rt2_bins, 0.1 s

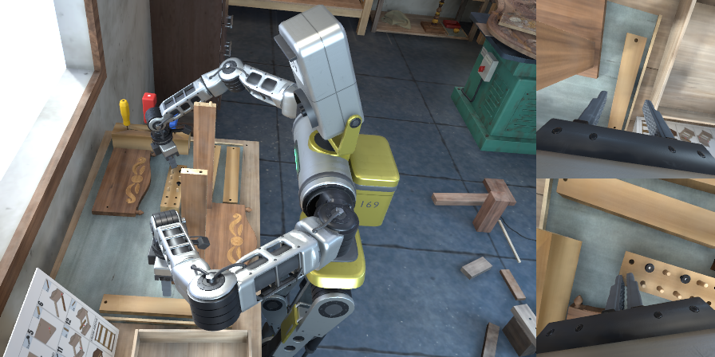R 466 -396 55, -21 -12 -97, -48 88 0, 6. L 404 156 144, 0 -1 -100, 3 100 -1, 62. Base. Camera 282 883 1166, -9 -74 -67, -99 2 11

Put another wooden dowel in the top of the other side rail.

0 128 128 130 128 128 128 254 128 128 128 128 128 128 110 128 128 128
